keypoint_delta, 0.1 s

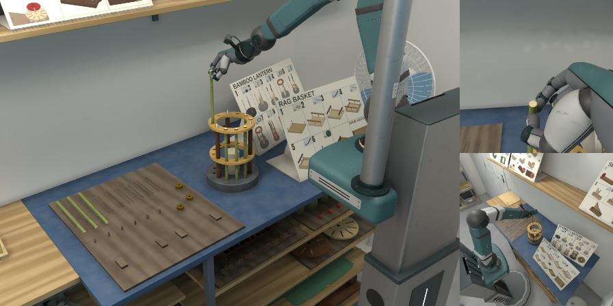R -69 528 1451, -60 79 -13, -23 -1 97, 0, tips 18 36 106, 20 55 108, 7 45 62. Base. Camera 1764, -1 48 88, 100 2 0

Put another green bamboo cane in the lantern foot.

R500522500t501507496i501493496m500500500 B500500500
